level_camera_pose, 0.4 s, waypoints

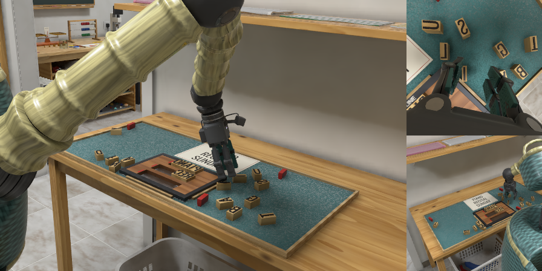R 90 512 1162, 30 95 -6, -16 -1 -99, 52. Camera 601, 1 34 94, 100 -4 0
R522628541530595494484499401052

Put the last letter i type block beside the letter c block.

R523628540522597510545499411052
